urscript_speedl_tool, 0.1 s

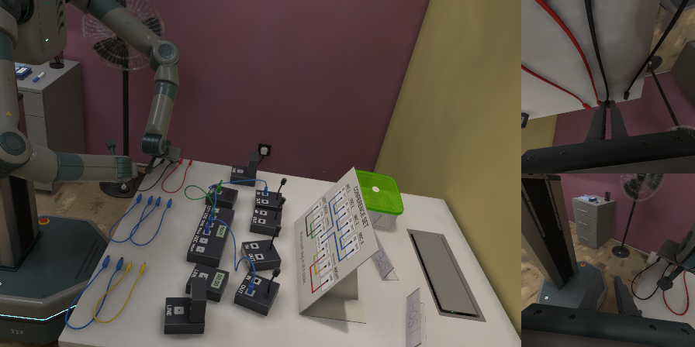R -390 861 1313, -32 58 75, 92 0 39, 30. L -218 920 1575, 17 63 76, -98 0 21, 10. Base. Camera 949, 8 51 86, 99 -15 0

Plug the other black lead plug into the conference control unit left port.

speedl(in_tool([0.084, 0.238, 0.101, -0.30, -0.03, 0.20]), a=5) # right
rq_move(195) # right
speedl(in_tool([-0.167, -0.186, -0.017, 0.06, -0.01, 0.03]), a=5) # left
rq_move(255) # left
set_base([0.000, 0.000, 0.00])
